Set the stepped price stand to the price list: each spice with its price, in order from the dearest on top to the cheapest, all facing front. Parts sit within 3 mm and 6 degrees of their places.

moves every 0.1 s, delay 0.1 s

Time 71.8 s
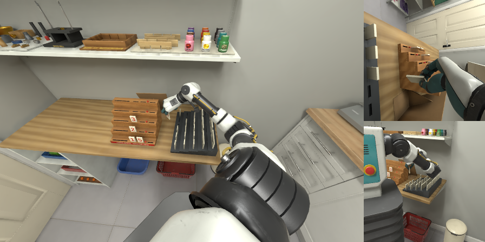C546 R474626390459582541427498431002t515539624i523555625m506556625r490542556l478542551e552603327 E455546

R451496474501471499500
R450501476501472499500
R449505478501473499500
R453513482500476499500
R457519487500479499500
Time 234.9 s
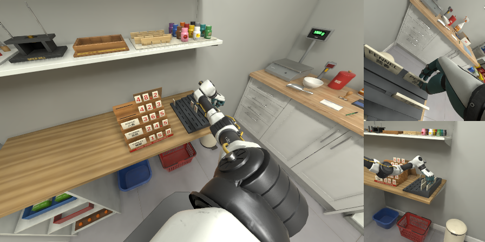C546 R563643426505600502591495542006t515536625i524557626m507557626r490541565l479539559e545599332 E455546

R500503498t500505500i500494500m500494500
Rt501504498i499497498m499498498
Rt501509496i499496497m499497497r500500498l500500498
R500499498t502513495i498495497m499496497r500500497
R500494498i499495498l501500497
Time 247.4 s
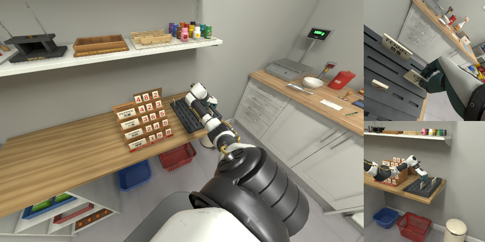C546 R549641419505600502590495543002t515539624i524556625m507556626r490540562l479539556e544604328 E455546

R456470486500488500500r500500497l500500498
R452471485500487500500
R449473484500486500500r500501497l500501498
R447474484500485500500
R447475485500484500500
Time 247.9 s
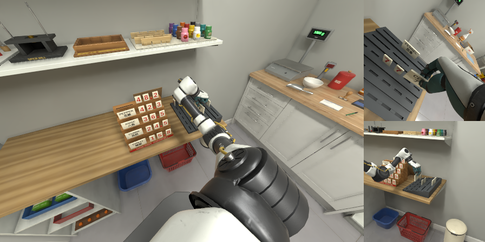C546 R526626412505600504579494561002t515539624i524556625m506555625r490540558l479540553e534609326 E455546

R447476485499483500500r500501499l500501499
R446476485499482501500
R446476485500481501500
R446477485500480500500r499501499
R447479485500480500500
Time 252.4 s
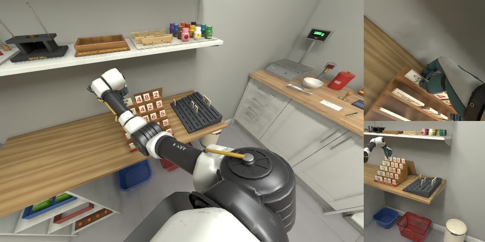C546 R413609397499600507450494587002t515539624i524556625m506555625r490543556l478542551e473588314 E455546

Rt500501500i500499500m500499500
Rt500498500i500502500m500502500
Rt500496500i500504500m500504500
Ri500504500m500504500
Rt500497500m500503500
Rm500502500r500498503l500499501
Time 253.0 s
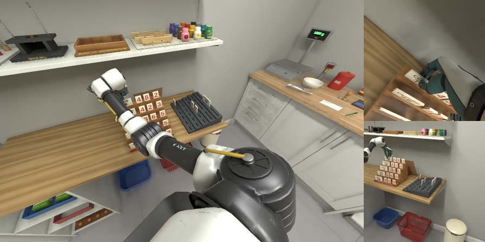C546 R413610397499600506450494587010t515535625i524560625m507559625r490543556l478542551e473588314 E455546

Rr500497504l501498505
Rt500499500r500498506l500499504
Rl500499503
Rl500500502
R501498498r500500502
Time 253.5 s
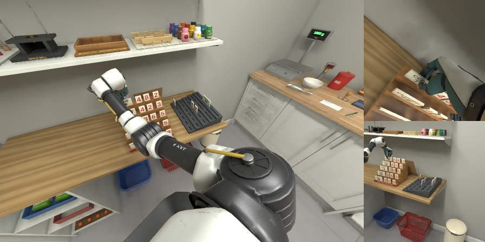C546 R413610397499600507450494587013t515533625i524560625m507560625r490540562l478540556e473588314 E455546

R501496497r500500502l501500502
R501492497r500500502
R500486498r500500502l500500502
R500478498r500500502
R501472494501497501500t500497500i500503500m500503500l500500501
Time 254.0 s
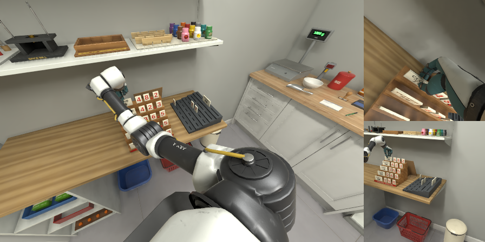C546 R413606397499600506450494587013t515533625i524560625m507560625r490540565l478540558e473587314 E455546

R502469488502493502500
R505469479502488502500l501499501
R509469468503485502500
R513469459503483502500
R515470453504482503500
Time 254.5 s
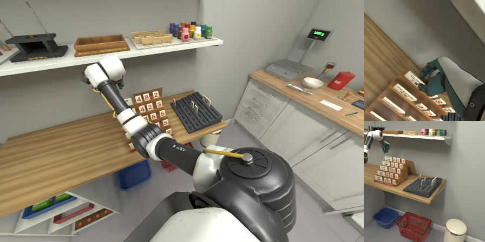C546 R416592388495599510437489577018t515530625i524563625m507563625r490540566l479539560e473589312 E455546

R515472452504482502500t500490500i500510500m500510500
R515475453505482502500t500479500i500521500m500521500
R514479458505483502500
R512484464504486502500
R509489472502490501500
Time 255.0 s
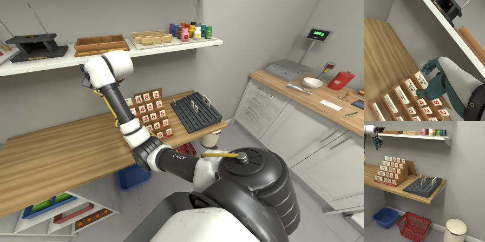C546 R423580367487598516418480554056t515512625i524582626m507582625r490540566l479539560e473598305 E455546

R506493481
R503496488500497500500
R501497494
hold
hold
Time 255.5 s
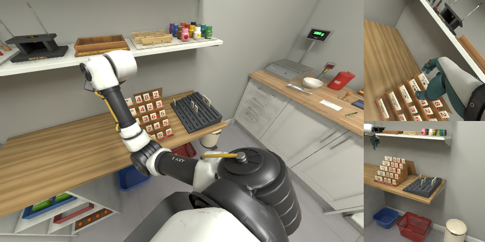C546 R425578361485597516414479547060t515509625i524584625m507584625r490540566l479539560e472600302 E455546

hold
hold
hold
hold
hold
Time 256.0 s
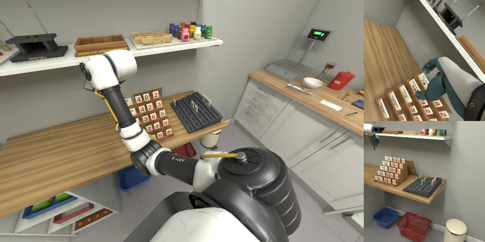C546 R425578361485598516414479547060t515509625i524584625m507584625r490540566l479539560e472599302 E455546

hold
hold
hold
hold
hold
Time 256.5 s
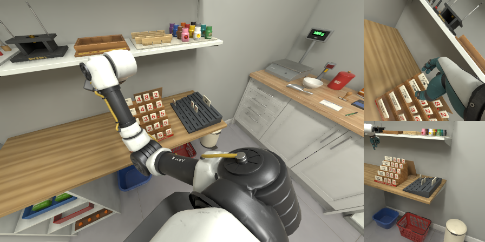C546 R425578361485598516414479547060t515509625i524584625m507584625r490540566l479539560e472599302 E455546

done
